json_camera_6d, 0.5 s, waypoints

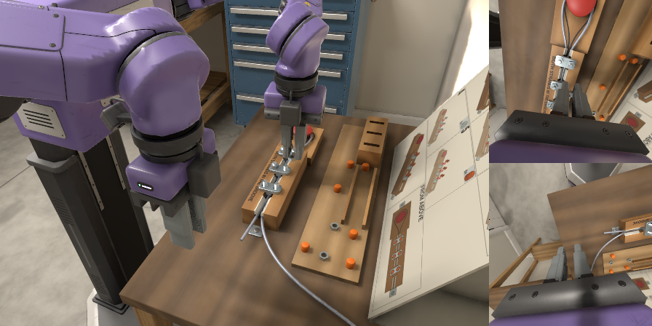R -68 81 445, 5 80 60, 43 -56 71, 18. L 90 -24 673, 6 79 61, 95 14 -28, 12. Base. Camera 472, -5 -80 -60
{"right": {"position": [-0.068, 0.081, 0.445], "rotation": [-0.902, -0.225, 0.368, 0.428, -0.561, 0.708], "gripper": 0.018}, "left": {"position": [0.090, -0.024, 0.673], "rotation": [0.309, -0.591, 0.746, 0.950, 0.145, -0.278], "gripper": 0.012}, "base": [0.000, 0.000, 0.000]}

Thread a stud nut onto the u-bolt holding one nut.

{"right": {"position": [-0.068, 0.081, 0.445], "rotation": [-0.902, -0.225, 0.367, 0.428, -0.562, 0.708], "gripper": 0.018}, "left": {"position": [0.064, -0.008, 0.654], "rotation": [0.609, -0.505, 0.612, 0.792, 0.333, -0.513], "gripper": 0.000}, "base": [0.000, 0.000, 0.000]}
